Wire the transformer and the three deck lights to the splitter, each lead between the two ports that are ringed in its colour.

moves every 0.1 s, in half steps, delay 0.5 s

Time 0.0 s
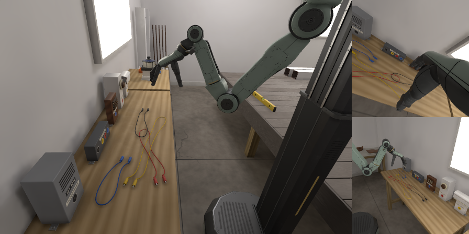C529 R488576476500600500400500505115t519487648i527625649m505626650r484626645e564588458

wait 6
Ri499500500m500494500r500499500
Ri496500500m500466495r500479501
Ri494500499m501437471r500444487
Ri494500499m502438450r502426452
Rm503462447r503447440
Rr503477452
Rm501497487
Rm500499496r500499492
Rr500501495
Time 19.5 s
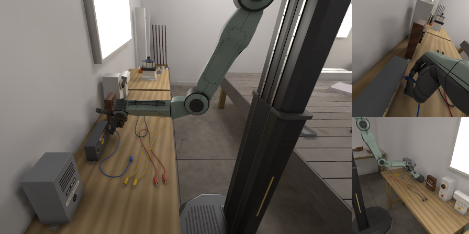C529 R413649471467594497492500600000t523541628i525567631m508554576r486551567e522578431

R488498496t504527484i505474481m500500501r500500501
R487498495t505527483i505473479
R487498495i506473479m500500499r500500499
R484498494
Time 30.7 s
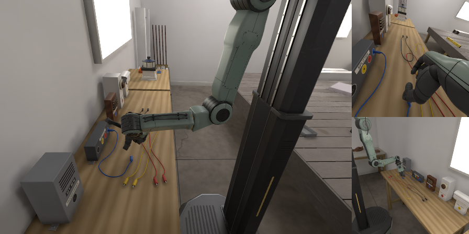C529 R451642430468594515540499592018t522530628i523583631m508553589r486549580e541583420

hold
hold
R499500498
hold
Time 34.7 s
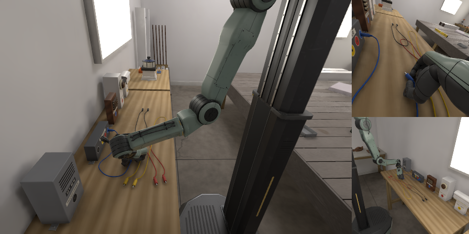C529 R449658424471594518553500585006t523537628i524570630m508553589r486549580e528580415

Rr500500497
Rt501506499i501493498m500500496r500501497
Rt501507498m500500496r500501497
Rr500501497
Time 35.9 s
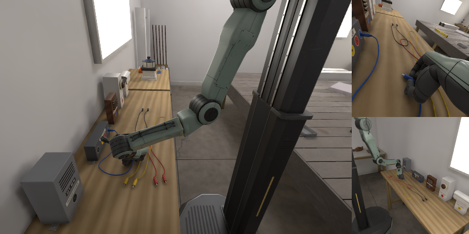C529 R449658424471594518553500585000t523541627i525567630m508553577r486551569e528580415

hold
R500494500
R500480500
R498460511500498500500t501507498m500500499r500501499
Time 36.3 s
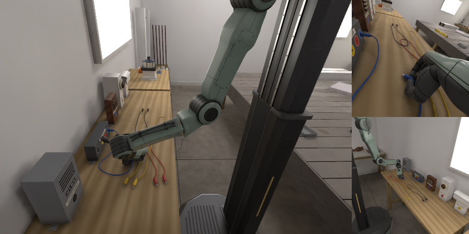C529 R449658424471594518553500585000t523541627i525567630m508554576r486551568e528580415

R493446529500494500500t502504499i501496498
R487446552500490500500
R480452577500486500500i501495498
R475466592500484500500t501505498i501494497
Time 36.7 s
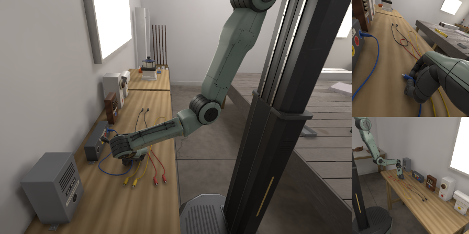C529 R449657424471594518553500585000t522541627i525567630m508554576r486551568e529580415

R473476598501482502500t501506498i501493497
R474486600501482502500t501507497i501493496
R474490600501482502500t501508497i501492496
R474494600503482501500
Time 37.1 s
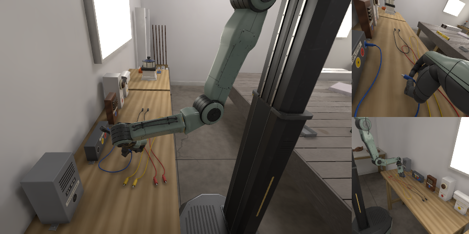C529 R447646432471594516548500588000t523541628i525567630m508554576r486552567e534582420

R473498603504482502500t502509497i502492496
R473500603502482503500
R472502601501482502500
R472502601503482501500
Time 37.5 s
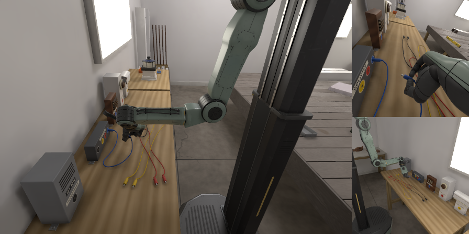C529 R441642454469594510535501593000t523541628i525567630m508554576r486552567e537582425

R472504601503480501500
R472506601501482502500
R472508601501482502500
R473516598501482502500
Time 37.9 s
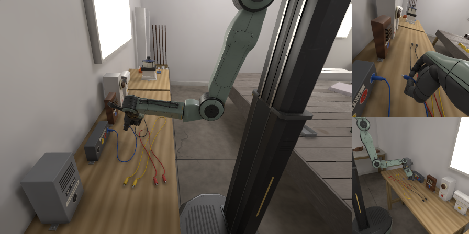C529 R435641476467594506522501598000t523542628i526567631m508554575r486552567e535582430

R475524595501484502500
R479524580501486502500
R484520559501490502500
R490514536501494502500
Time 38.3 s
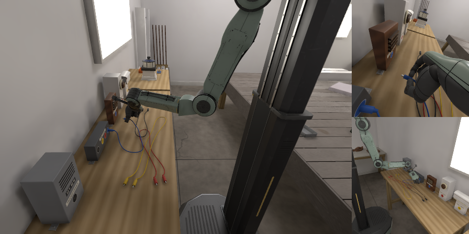C529 R429643498467594502508501600000t523542628i526567631m508554575r486552567e529580437

hold
hold
Rt502505498i500493496
R498500501t502503499i500496498
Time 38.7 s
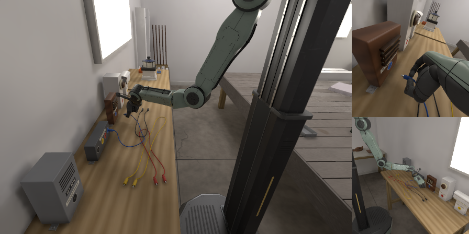C529 R424647517467594498495501600000t523542628i526567631m508554575r486552567e521576447

Rm500500501
Rr500499501
hold
hold
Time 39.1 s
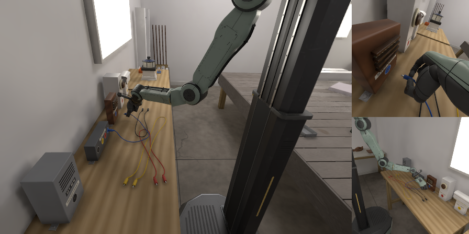C529 R424648520466594497494501600000t523542628i526567631m508554575r486552567e521575448

hold
hold
hold
R476498500501492494500
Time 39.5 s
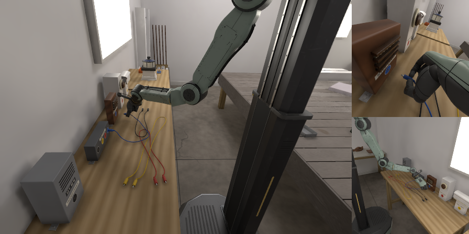C529 R423649520466594497494501600000t524541629i525567631m508554576r486552568e520575448

R452498497503486491500
R447498497503490493500t500505498
R459502497i500495497
R473498499t501506498i501494497
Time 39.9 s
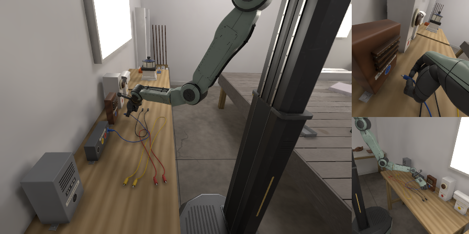C529 R423649520466594497494501600000t524541629i525567631m508554576r486551568e520575448

R484498498m500500499r500501499
R492498498500500500500t501504499i501496498
R492498498t501504498
Rt501505498i501495497
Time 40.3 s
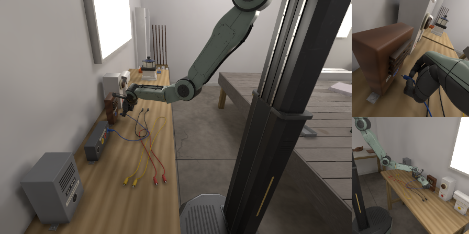C529 R415649520471596497487500599000t524541629i525567631m508554576r486551568e510570452

R494502499t501507497i501494496
Rt501506498i501495497
Rt501507497i501494497
Ri501493496
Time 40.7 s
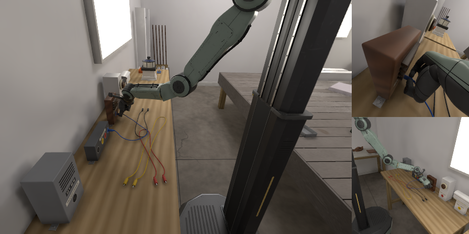C529 R412648520471596497487500599000t524541629i525567631m508554576r486552567e508568453

Rt501508496i501492496
Ri501493496
Rt501507497i501494497
Ri501493496
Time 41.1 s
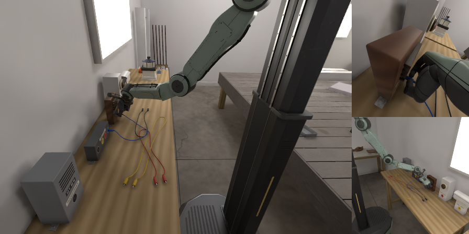C529 R411648519471596497487500599000t524541629i525567631m508554575r486552567e507568453

Ri501494497
Rt501505498i501495498
Rt501504498i501496498
Rm500500501r500499501
